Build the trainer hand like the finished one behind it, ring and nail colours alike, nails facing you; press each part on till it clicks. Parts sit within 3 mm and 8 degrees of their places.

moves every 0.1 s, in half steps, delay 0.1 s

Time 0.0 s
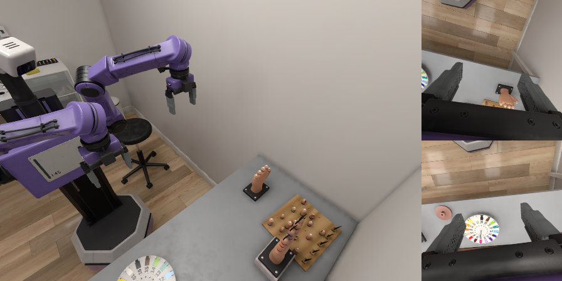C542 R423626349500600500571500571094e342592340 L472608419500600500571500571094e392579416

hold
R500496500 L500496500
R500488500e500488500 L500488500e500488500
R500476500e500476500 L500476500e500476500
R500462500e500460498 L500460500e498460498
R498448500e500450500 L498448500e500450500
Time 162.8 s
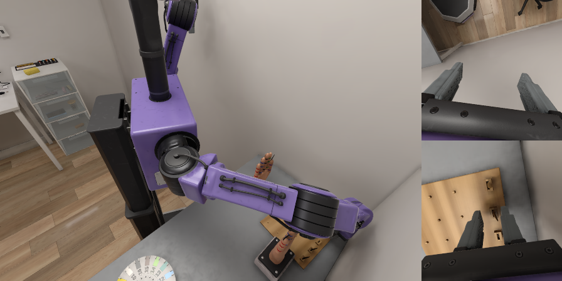C542 R617697334510598516556508418031e549593300 L474559520500600500473500596094e475529440

hold
hold
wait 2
R496480499
R489460502
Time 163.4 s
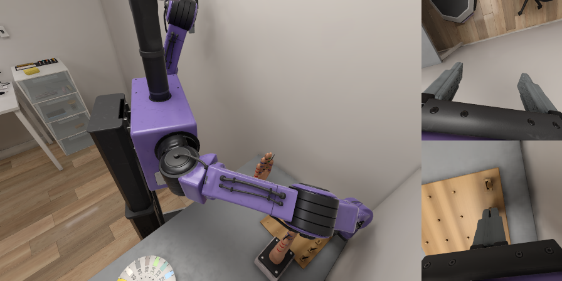C542 R617697334510598516556508418002e549593300 L474559520500600500473500596094e475529440

R468436513500498500500
R443420526502498500500
R416408544502496500500
R399398557503496503500e455404463
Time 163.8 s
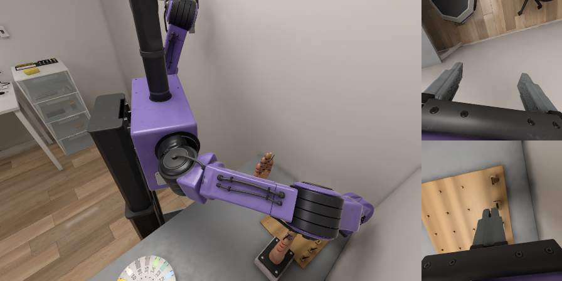C542 R613690335510598516557508418002e547586297 L474559520500600500473500596094e476529440

R390394569503496503500
R387394575503496505500
R385398580503496505500
R385400582503494505500
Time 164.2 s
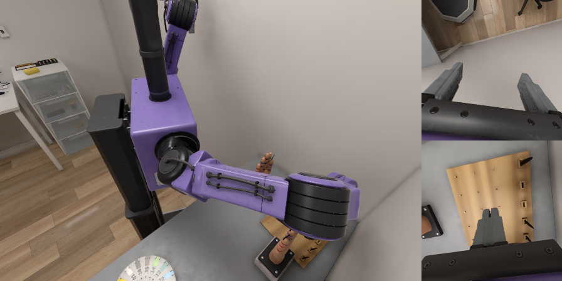C542 R597674345509598518558510419002e540571291 L474559520500600500473500596094e476529440

R384402586503494505500
R383404588503494505500
R383408590503494505500
R384410593505494505500
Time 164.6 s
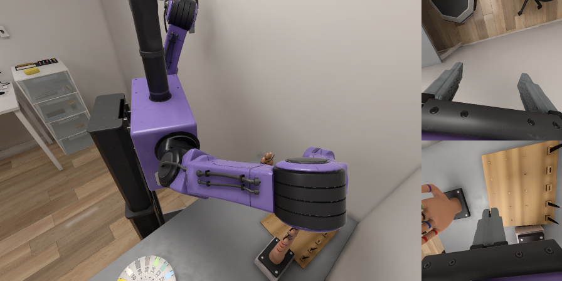C542 R580658358507598520560512421002e533561290 L474559520500600500473500596094e476529440

R384414595505494505500e472448522
R388420593505494505500
R396436587503494505500
R411452576503494505500
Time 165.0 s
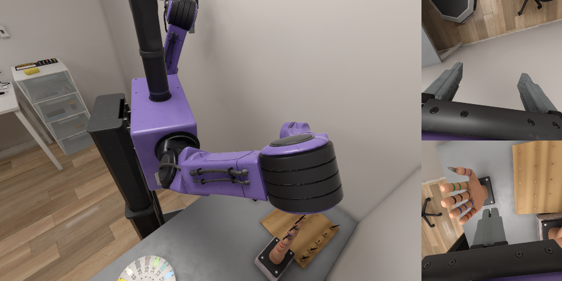C542 R562645372505597523562515423002e528552293 L474559520500600500473500596094e476529440

R436480555503496505500
R459502534
R480512516503498503500
R492510506
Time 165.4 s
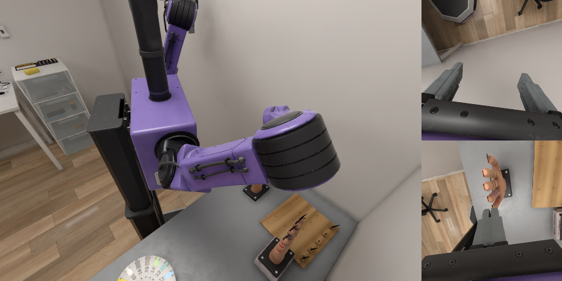C542 R550639383502597524564517425002e527548298 L474559520500600500473500596094e476529440

hold
hold
hold
R499514504
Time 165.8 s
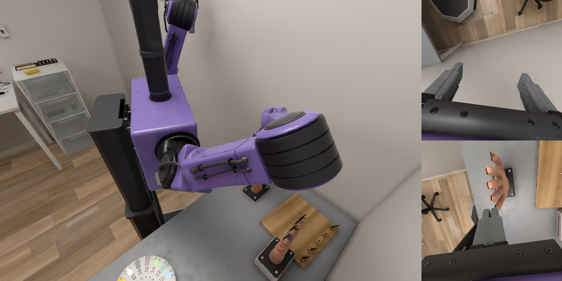C542 R549641383502597525564518425002e528549298 L474559520500600500473500596094e476529440

R501526504
R502534502
R502534498
R503526497
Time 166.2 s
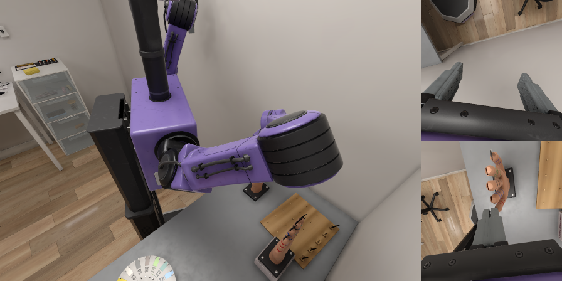C542 R549644384502597525564518425002e530549300 L474559520500600500473500596094e475529440

R500522498
R500516498
R498516500
hold
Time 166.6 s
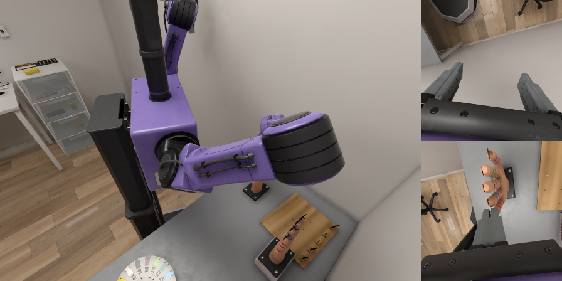C542 R550647383502597525564518425002e531550301 L474559520500600500473500596094e475529440

hold
hold
R498508498
R499514496
R499516496
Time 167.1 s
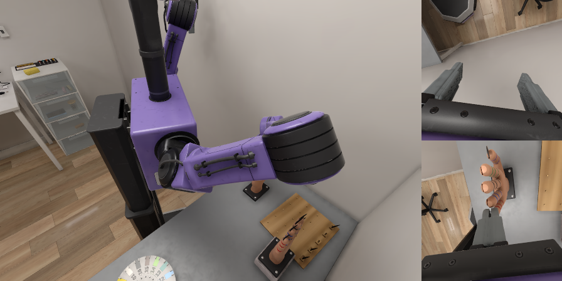C542 R549648383502597525564518425002e531550301 L474559520500600500473500596094e476529440

R499518496
hold
hold
R498510498
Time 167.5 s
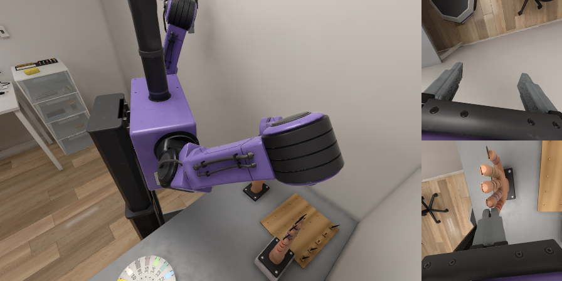C542 R549649383503597526564518426002e531550301 L474559520500600500473500596094e476529440

R500504500
R500500500
R500496500
hold
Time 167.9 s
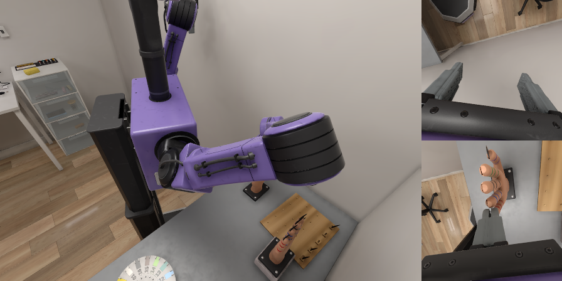C542 R550649383502597525564518425002e531551301 L474559520500600500473500596094e476529440

hold
hold
R498500500
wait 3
R500500500500500500530
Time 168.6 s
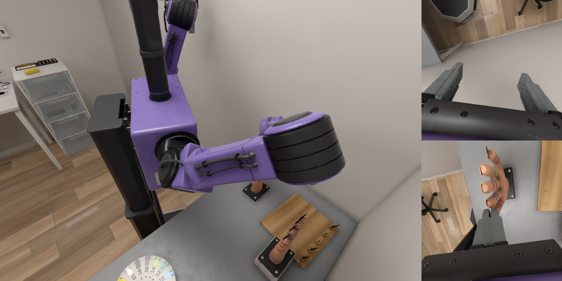C542 R550649383502597525564518425002e532550301 L474559520500600500473500596094e475529440

hold
hold
hold
R500498500
R499484496
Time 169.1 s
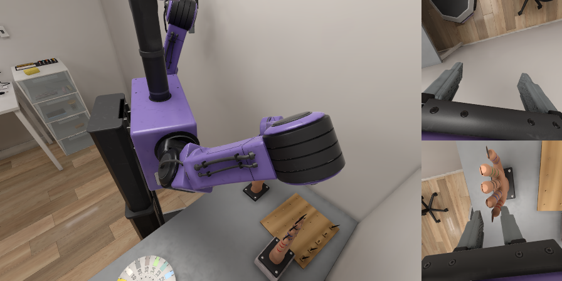C542 R549649383502597525564518425032e532550301 L474559520500600500473500596094e475529440

R500462492
R501438486498500502500
R506424481495500503500
R527444455490502506500
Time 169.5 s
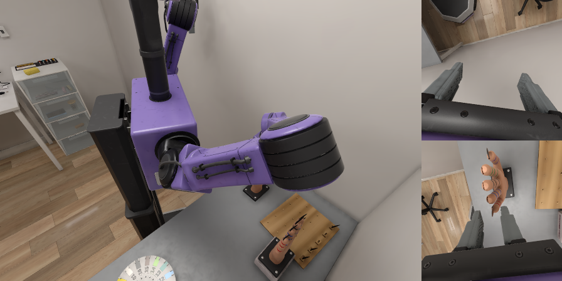C542 R550643382502597524564518425032e529550298 L474559520500600500473500596094e476529440

R553480422486502509500
R575524394483504512500
R585558380483504512500
R586582376483504512500e517534481
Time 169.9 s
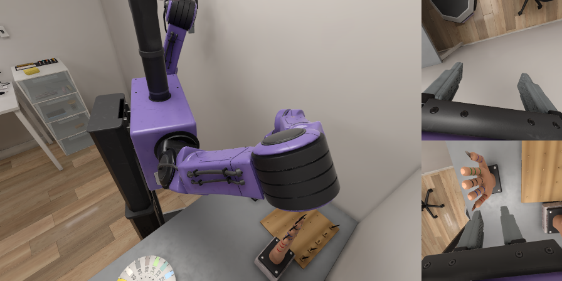C542 R557639371497598518562516423032e526551292 L474559520500600500473500596094e475529440

R583594377483502511500
R581600381483502511500
R580604385484502509500
R579608387486504509500
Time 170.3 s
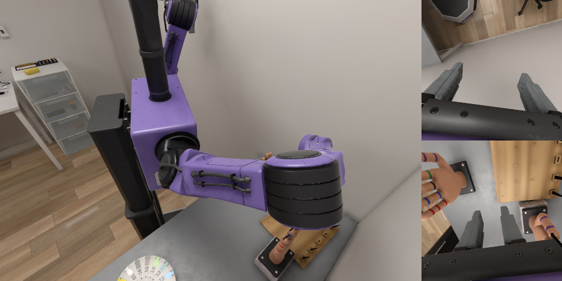C542 R570653352491599510560514421032e529557289 L474559520500600500473500596094e475529440

R581612389486504509500
R581614389486504507500
R578614393486502507500
R572608401487502505500
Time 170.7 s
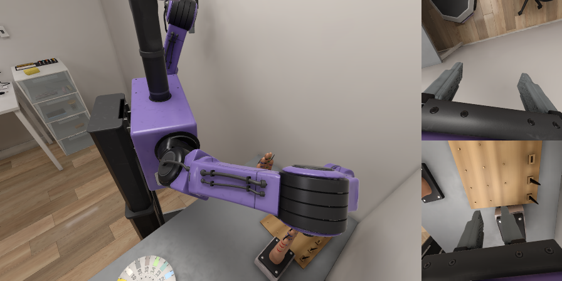C542 R583670335486599503558511419032e536566290 L474559520500600500473500596094e475529440

R565598414488502506500
R552582434491502504500
R540564450493502503500
R526542469496500501500
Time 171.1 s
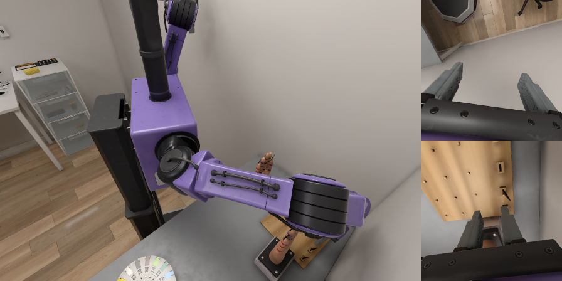C542 R592685322482598498556509418032e543577294 L474559520500600500473500596094e475529440

R514522483
hold
hold
hold
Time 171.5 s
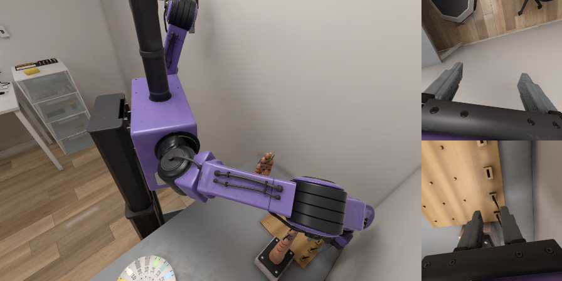C542 R595689319481598497556508418032e545581296 L474559520500600500473500596094e475529440

hold
R502518500
R504532501
R504544501
R502544500
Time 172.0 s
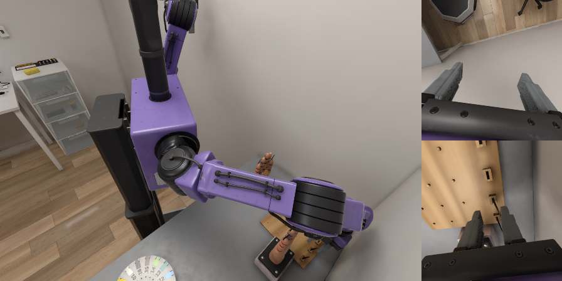C542 R595692319481598497556508418032e546583297 L474559520500600500473500596094e475529440

R500536500
R500524500
R500512500
hold
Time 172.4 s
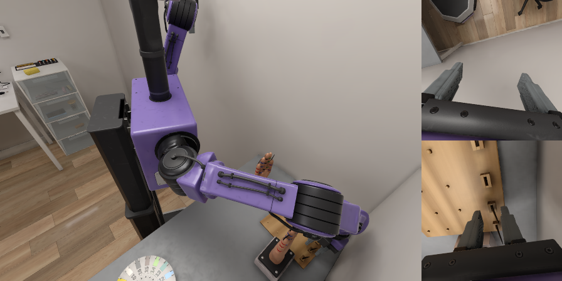C542 R595697319481598497556508418032e547587298 L474559520500600500473500596094e475529440

hold
R500500500500500500469
hold
hold
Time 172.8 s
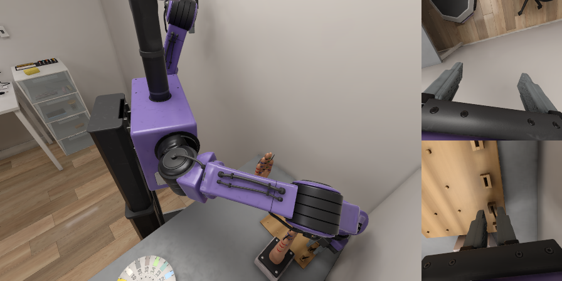C542 R595697319481598497556508418005e548587298 L474559520500600500473500596094e475529440

hold
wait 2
R497480503
R492460508e493466496
R478436526
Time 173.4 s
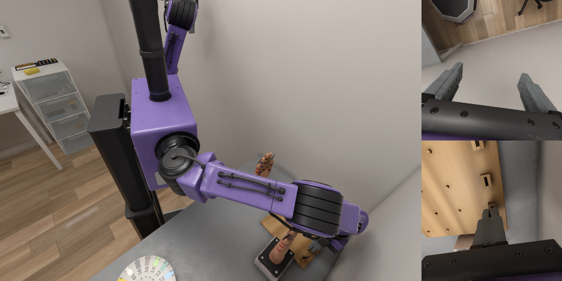C542 R595696319481598497556508418002e548587298 L474559520500600500473500596094e475529440

R461420546502498502500
R445404571
R435394588503496503500
R428390600503496503500
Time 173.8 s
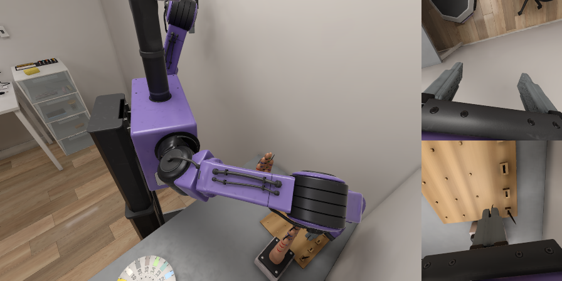C542 R590684327481598497557508418002e545578297 L474559520500600500473500596094e475529440

R426390606503496505500
R426390610503496505500
R427392613503494505500e478434526
R429392615503494505500e479438530
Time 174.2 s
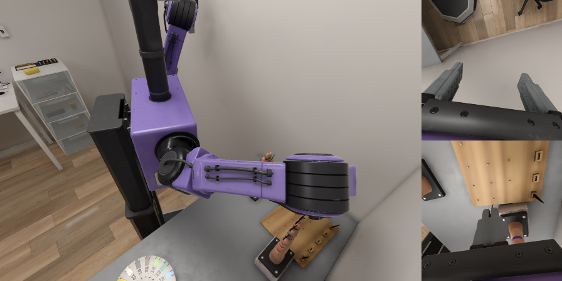C542 R579667343480598498559511420002e540566297 L474559520500600500473500596094e475529440

R428396617503494505500e481442537
R430398619503496505500e483448539
R429400621505496505500e486454544
R429404621505494505500
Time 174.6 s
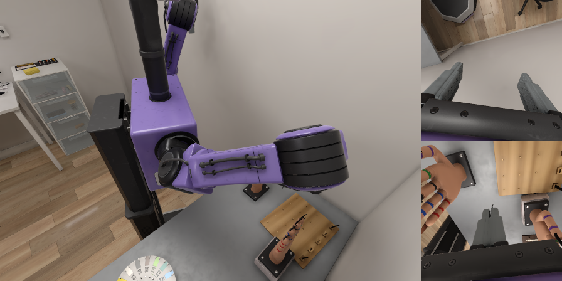C542 R568651361479598499561513422002e537556302 L474559520500600500473500596094e475529440

R432408620505494505500
R436424609505494505500
R446442594505494503500
R460472569505496503500
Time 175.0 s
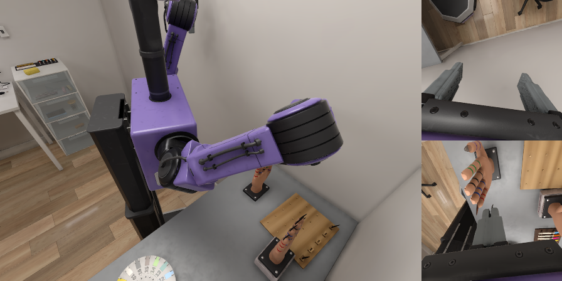C542 R557637379477597500563515424002e535550310 L474559520500600500473500596094e475529440

R476498544
R489510522
hold
hold
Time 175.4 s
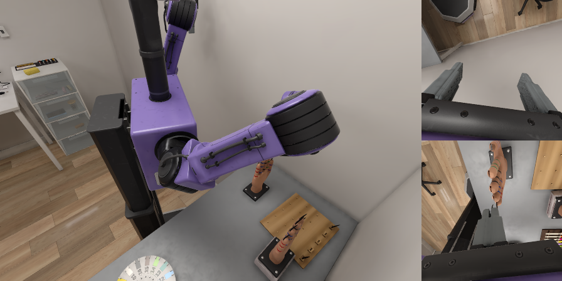C542 R553635387476597502564518425002e536549314 L474559520500600500473500596094e475529440

hold
hold
R500514500
R500526502
R502534500
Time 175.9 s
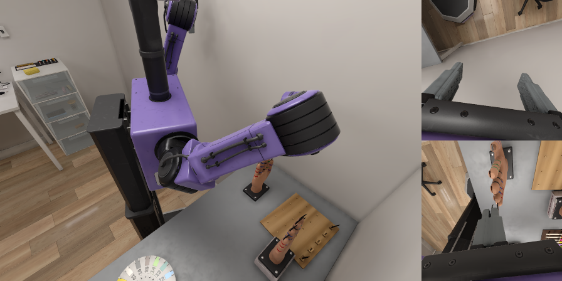C542 R553636387476597502564518425002e536550315 L474559520500600500473500596094e475529440

R502532498
R503526497
R500522498
R500518498
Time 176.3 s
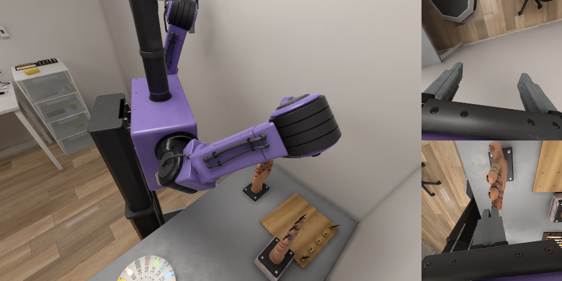C542 R553641387475597502564518425002e538552316 L474559520500600500473500596094e475529440

R500516500
hold
hold
hold
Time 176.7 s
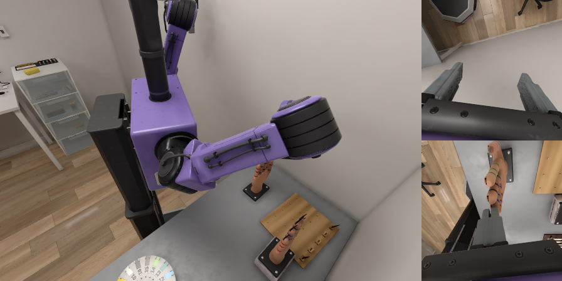C542 R553643387476597502564518425002e539553316 L474559520500600500473500596094e475529440

R500508498
R500514498
R501516496e503502507
R503516497
hold
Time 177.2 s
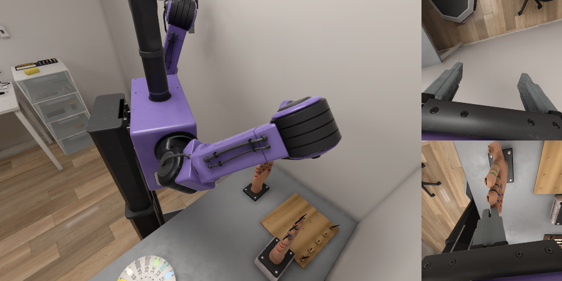C542 R553644387475597503564518425002e539553316 L474559520500600500473500596094e475529440

hold
R502510498
R500504498
R500500500
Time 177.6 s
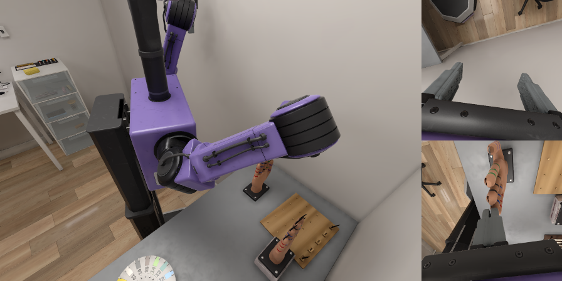C542 R553644387475597503564518425002e539552316 L474559520500600500473500596094e476529440

R500498500
R500496500
hold
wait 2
R500500500
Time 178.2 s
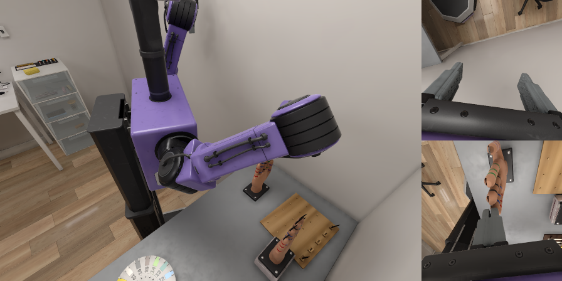C542 R553644387476597502564518425002e539552316 L474559520500600500473500596094e475529440

hold
hold
hold
R500500500500500500530
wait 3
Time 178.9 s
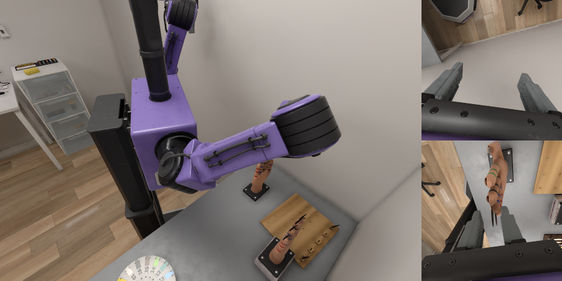C542 R553644387476597502564518425032e539552316 L474559520500600500473500596094e475529440

R500492498
R506474499
R511450496
R515430495
R530428484499502496500
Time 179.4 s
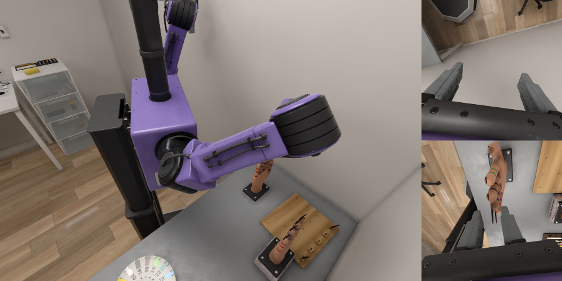C542 R554641387476597502564518425032e538551316 L474559520500600500473500596094e475529440

R560452462499504494500
R594488439498506489500
R618530424498506489500
R627558418499506487500
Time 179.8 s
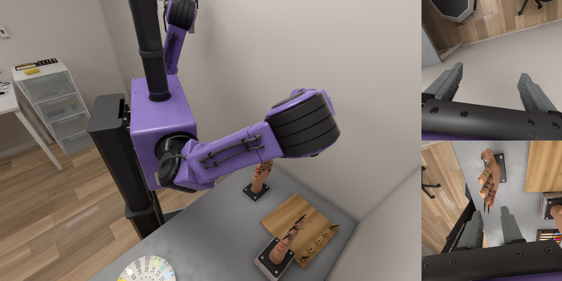C542 R561632383478598503563516424032e535549312 L474559520500600500473500596094e475529440

R625576418498506489500
R623586419497506487500e531546497
R618592422496506489500e536552504
R616596424496504489500e537558508
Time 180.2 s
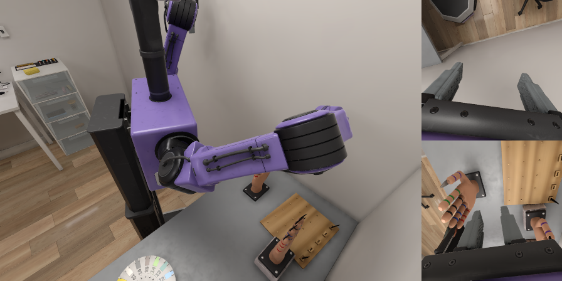C542 R581642370484599503561512422032e539556309 L474559520500600500473500596094e475529440

R615600426498504489500e541566511
R613604425498504489500e541574511
R613608427499504487500
R609610428499504487500
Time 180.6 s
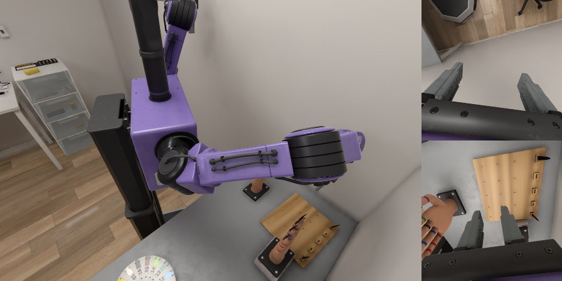C542 R599657358489599502560508420032e545565311 L474559520500600500473500596094e475529440

R606614432497504487500
R599614434496504489500
R587608444496504489500
R572596455498504489500
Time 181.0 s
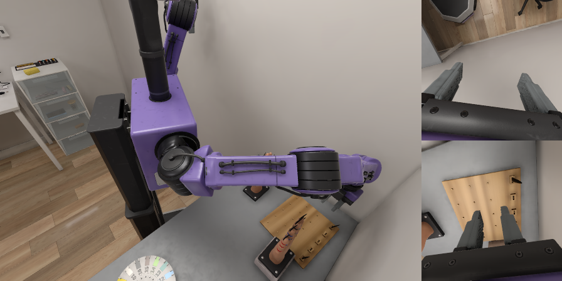C542 R616674347494600501558504419032e552580315 L474559520500600500473500596094e475529440

R550580470
R531562480500502492500
R516538491
R507520497
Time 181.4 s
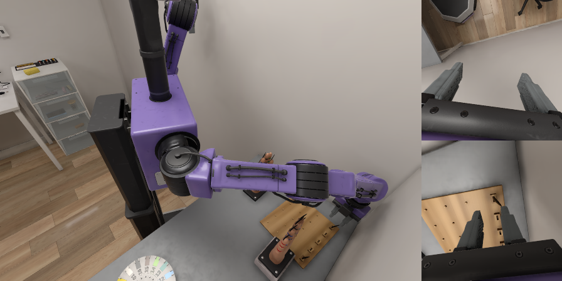C542 R625687341498600500557501418032e554595319 L474559520500600500473500596094e475529440

hold
hold
hold
R500502502500502500513
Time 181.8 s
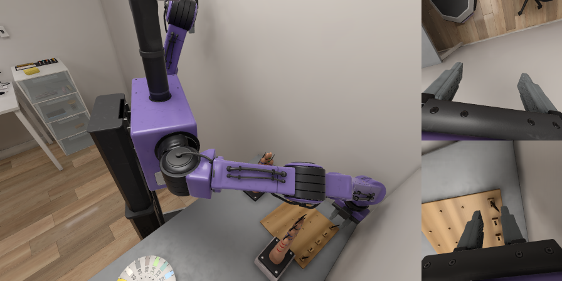C542 R626690341500600500557500418032e554597320 L474559520500600500473500596094e475529440

R501504504
R501518504
R501530504500500500500
R500542502
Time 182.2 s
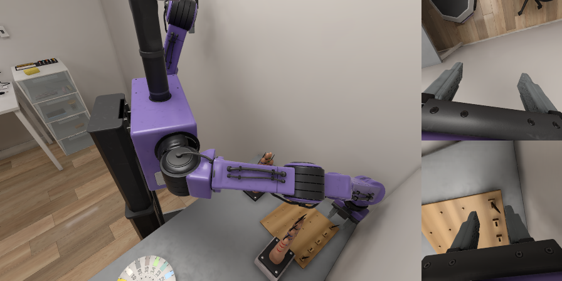C542 R626691341500600500556500417045e554598320 L474559520500600500473500596094e475529440

R500542502
R500534500
R500522500
R500512500
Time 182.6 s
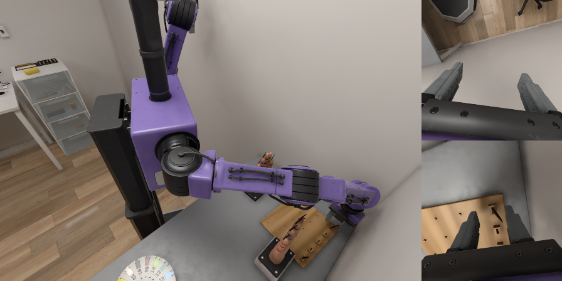C542 R626697341500600500556500417045e554603323 L474559520500600500473500596094e475529440

hold
hold
R500500500500500500460
R500500500500500500460
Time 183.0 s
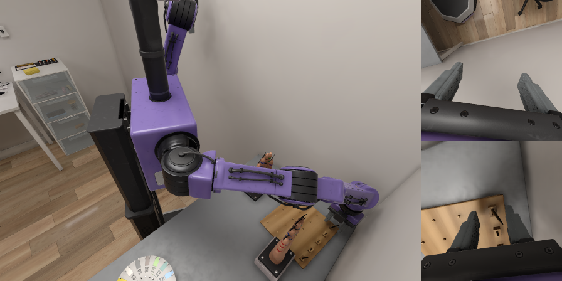C542 R626698341500600500556500417040e554605323 L474559520500600500473500596094e475529440

R500500500500500500476
hold
hold
hold
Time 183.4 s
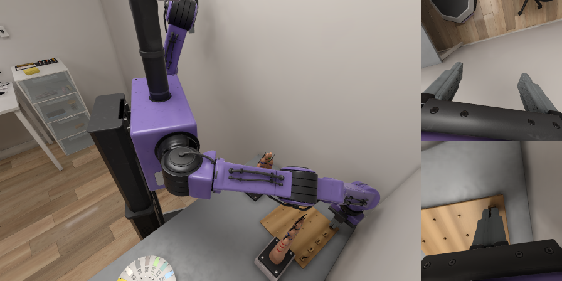C542 R626698341499600501556501417002e554605323 L474559520500600500473500596094e475529440

R500500500500500500500
R498500502502500502500
R497500505505500503500
R496500507507500506500
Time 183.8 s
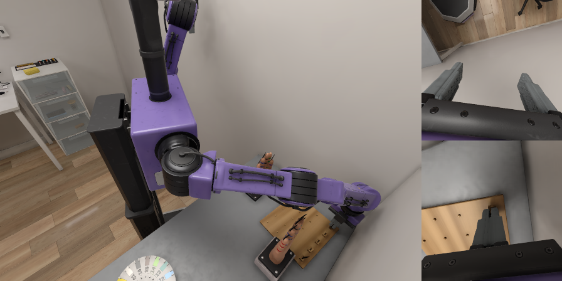C542 R626698341499600502556503417002e554605323 L474559520500600500473500596094e475529440

R496500507507500506500
R497500505
R497500503503500503500
R498496502
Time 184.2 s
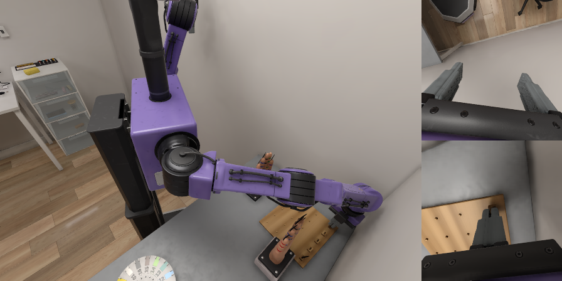C542 R626698342496600505556506418002e554607324 L474559520500600500473500596094e475529440

R497480503
R490458508502500500500
R474434525
R450416540502498500500
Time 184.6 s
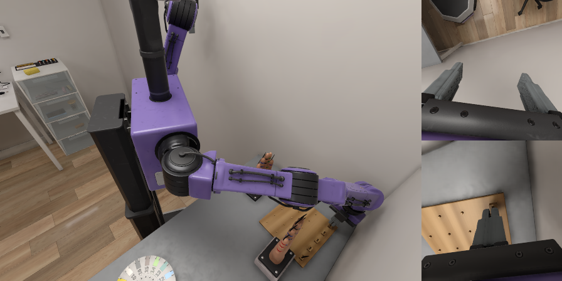C542 R625695343496600506556507418002e554605322 L474559520500600500473500596094e475529440

R427402559503496503500e488376452
R408392571
R396386579503496505500
R390386579503496505500
